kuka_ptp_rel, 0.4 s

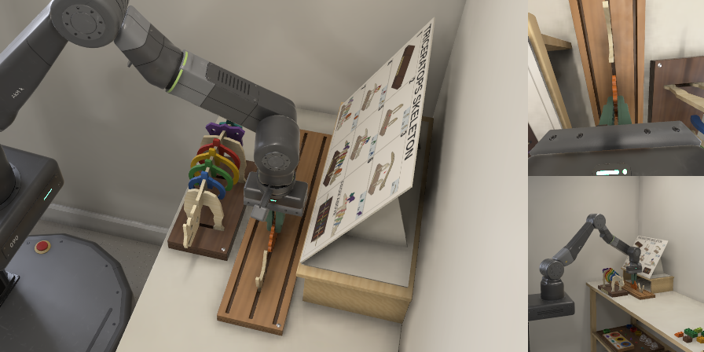R joints -15 56 64 0 60 101, 672 97 71, 0 0 -100, -100 -7 0, 6. Torso joints 419. Camera 880 -601 1072, -20 62 -76, 95 32 0

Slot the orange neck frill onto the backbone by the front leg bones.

PTP_REL {A1 -0.09, A2 -3.85, A3 1.69, A4 -0.19, A5 2.01, A6 -6.21}
GRIP(0.2)
